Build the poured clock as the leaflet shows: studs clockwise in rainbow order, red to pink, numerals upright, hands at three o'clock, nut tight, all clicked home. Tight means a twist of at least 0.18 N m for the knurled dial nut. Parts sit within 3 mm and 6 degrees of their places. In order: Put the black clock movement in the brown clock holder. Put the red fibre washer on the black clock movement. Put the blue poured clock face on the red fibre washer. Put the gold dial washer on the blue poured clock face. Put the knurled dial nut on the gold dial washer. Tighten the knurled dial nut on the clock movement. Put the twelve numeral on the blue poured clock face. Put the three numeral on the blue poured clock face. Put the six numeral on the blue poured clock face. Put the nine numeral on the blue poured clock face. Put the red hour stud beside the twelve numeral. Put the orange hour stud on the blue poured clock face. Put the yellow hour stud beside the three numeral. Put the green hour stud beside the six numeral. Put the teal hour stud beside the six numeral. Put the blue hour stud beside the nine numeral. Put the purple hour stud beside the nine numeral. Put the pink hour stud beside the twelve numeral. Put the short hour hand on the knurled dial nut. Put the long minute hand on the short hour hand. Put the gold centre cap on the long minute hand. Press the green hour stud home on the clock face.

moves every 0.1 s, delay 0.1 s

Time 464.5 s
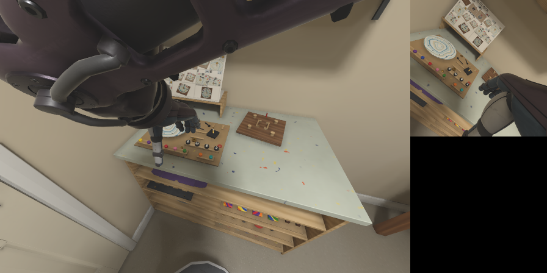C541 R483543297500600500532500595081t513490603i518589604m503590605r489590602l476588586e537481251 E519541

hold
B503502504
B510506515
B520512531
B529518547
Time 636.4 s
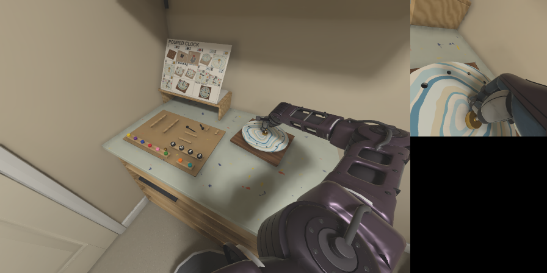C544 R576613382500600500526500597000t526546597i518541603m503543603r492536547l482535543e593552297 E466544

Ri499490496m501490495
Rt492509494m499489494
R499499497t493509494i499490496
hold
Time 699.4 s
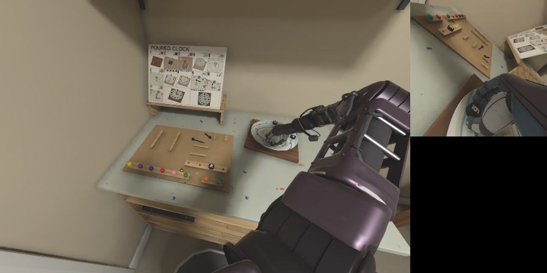C544 R580614361492600503407492536029t512520603i520562605m505562605r492535549l482534545e584533306 E466544

R500500499t500492501r500500503l500499502
R500495499r500500503
R498489498t501494501i500499500m500499500r500500502l501500501
R485482495500501500500t500499501
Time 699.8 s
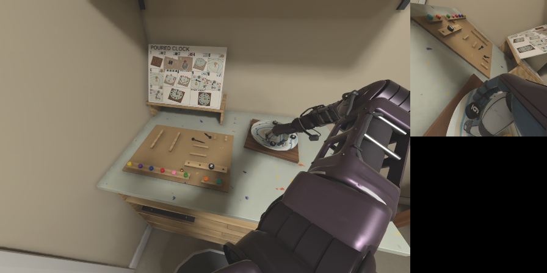C544 R580611361492600503407492536036t513513605i520561605m505562605r492534554l482533547e583531306 E466544

R471479489500503500500t500503500
R457482484500504500500t500505500r500500501l500500501
R449488480500504500500l500500502
R446495479500503500500r500500501
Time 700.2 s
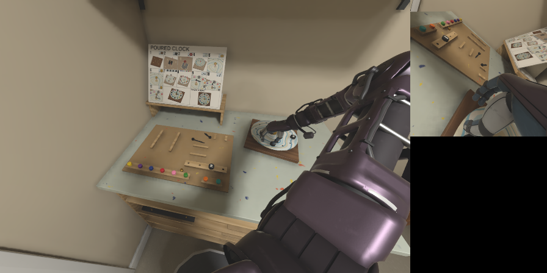C544 R566606356493600503409492540032t513517605i520561605m505561605r492534555l482533549e580517302 E466544

R446497479500503500500
R445499479500504500500
R444499479500504500500
R445499479500504500500
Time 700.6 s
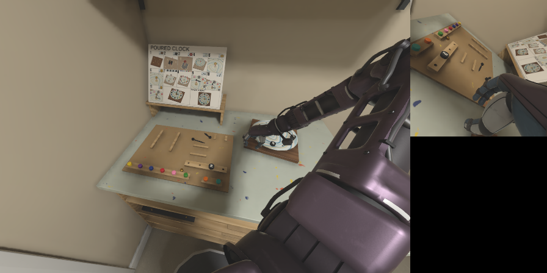C544 R544605347493600504411492545031t513517605i520561605m505561605r492534555l482533550e578510299 E466544

R445500479500503501500
R445501479500503501500
R445503480500504500500
R446507480500504500500
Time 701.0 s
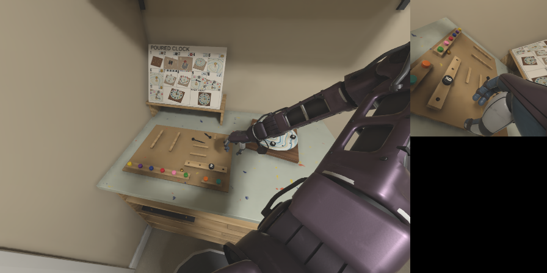C544 R522606339494600504413493549031t513517605i520561605m505561605r492534555l482533550e580514300 E466544

R450511481500503500500
R462514486500503501500
R476516492
R489511496
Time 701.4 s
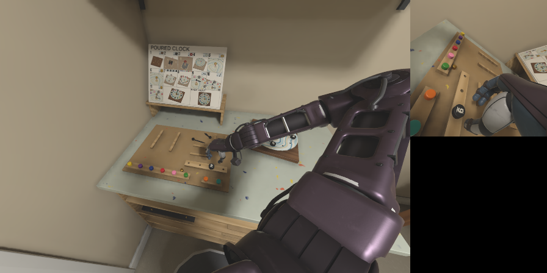C544 R507611334494600504415493553031t513517605i520561605m505561605r492534555l482533550e583531306 E466544

R496505498500501500500
R498500499
hold
hold
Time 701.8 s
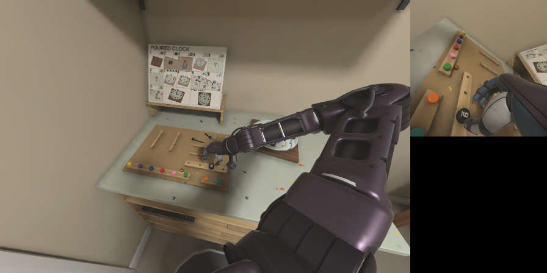C544 R506612333494600504416493553031t513517605i520561605m505561605r492534555l482533550e584534307 E466544

R499510499501499500500
R498519499
R499521499
R499516500
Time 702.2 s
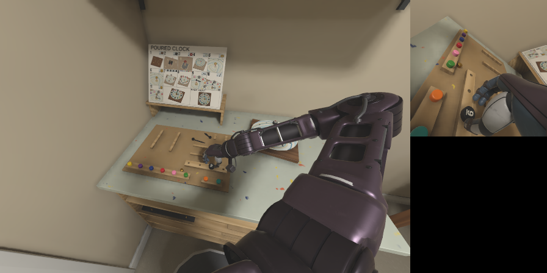C544 R506618333494600504415492553031t513517605i520561605m505561605r492534555l482533550e584541307 E466544

R499508499
R499503499
Rt500505500i500495500m500495500
Rt500505500
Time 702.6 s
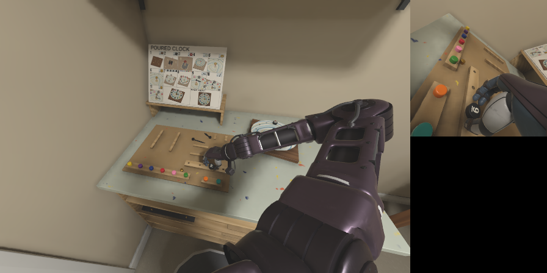C544 R506620333494600504415492553030t512518605i520560605m505560605r492534555l482533550e584543308 E466544

Rt500506500i500495500m500495500
Rt500506500i500495500m500494500
Rt500506500i500495500m500495500
Rt500504500i500495500m500494500
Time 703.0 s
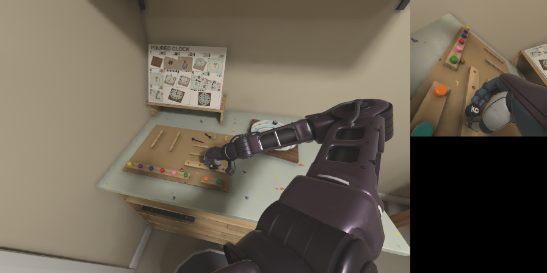C544 R506619333494600504415492553020t512521605i520554606m505554606r492534555l482533550e584543308 E466544

Rt501506499i499499500m500498499
Rt501513496i499496498m500495497r500500499l500500499
Rt502520493i498493497m499492495r500500497l500500498
Rt502521493i499492497m499491496l501500498
Ri499491497l501500498
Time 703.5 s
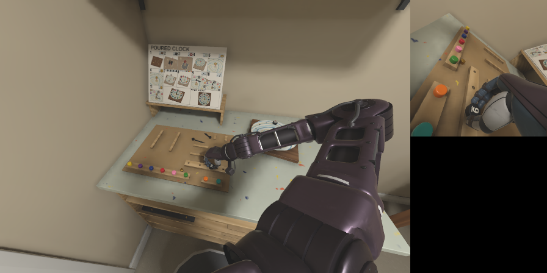C544 R506620333494600504415492553018t513523605i520553605m505554605r492534553l482533548e584543308 E466544

Rr500500498l501501498
Rt501519494r500500498l500500498
Rr500500498l500500498
hold
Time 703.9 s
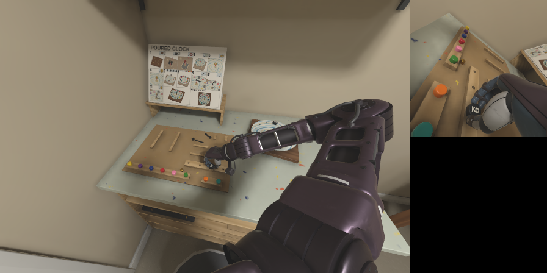C544 R506620333494600504415492553017t512524605i520553605m505554605r492534550l482533545e584543308 E466544

Rr500500498l500500498
R499500500t502524491i498489496m500488495
R499498500t502525491i498488496m500487495r500500498l500501498
R499496500t502526490r500501498
R499494499
R499492499
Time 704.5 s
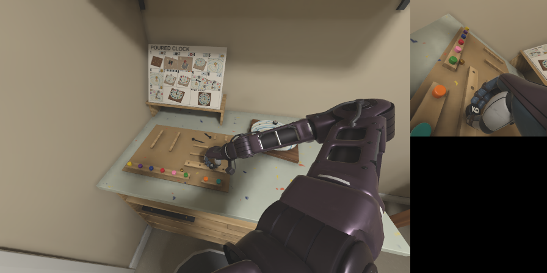C544 R506618333494600504415492553017t512524605i521552605m505553606r492535548l482534543e585542307 E466544

R499488499
R504483504
R514476514500502500500
R526476525500503500500
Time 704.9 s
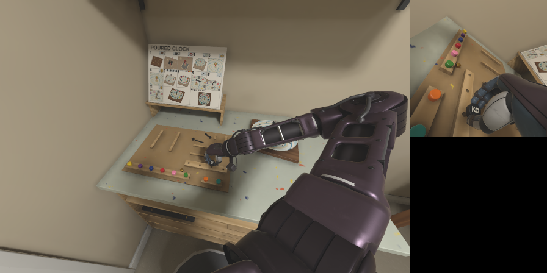C544 R509611337493600505416492554017t512524604i521552605m505553606r492535547l482534543e584533306 E466544

R537482534500504500500
R543489540500504500500t504525490m499487494r499501499l500501500
R545494542500504500500
R544497542500504499500
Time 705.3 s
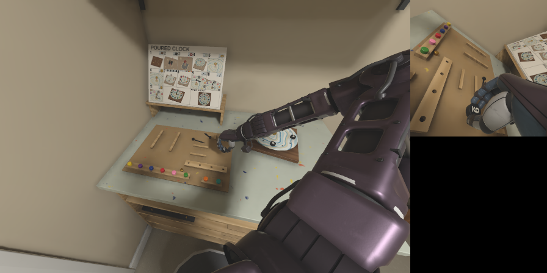C544 R524607350493600505419491558016t512524604i521553605m504553605r491536547l482535543e578516304 E466544

R543499541500504499500
R544500541500504500500
R545500541500504500500
R545500541500504499500
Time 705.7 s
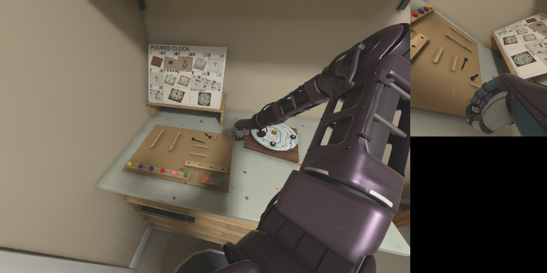C544 R542606367493600505422492562016t513524604i521553605m504553605r491536547l482535543e569514310 E466544

R544500541501505499500
R543501540501505500500
R543503540501504500500
R538506535501503500500
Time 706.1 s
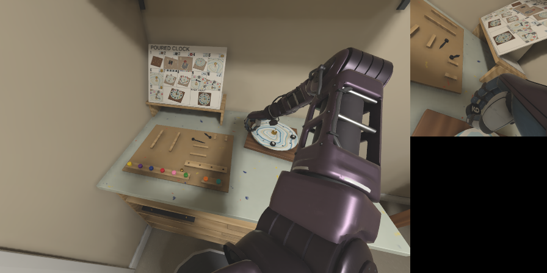C544 R560607383493600505425492566016t513524604i521553605m504553605r491536547l482535543e567526317 E466544

R529510526501503499500t502525491i497487496m501487494
R518510515
R507505506501502500500
hold
